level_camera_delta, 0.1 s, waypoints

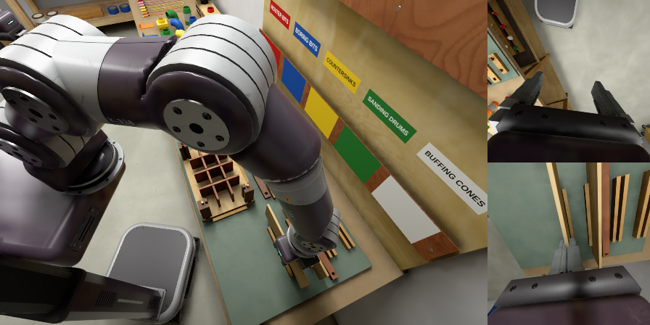R 115 580 123, -1 100 3, 92 0 38, 5. L -613 378 594, 0 100 0, -99 0 13, 94. Base. Camera 679, 0 83 55, 100 0 0

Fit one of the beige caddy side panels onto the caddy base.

R481456509500499500495 L500500500500500500500 B500500500
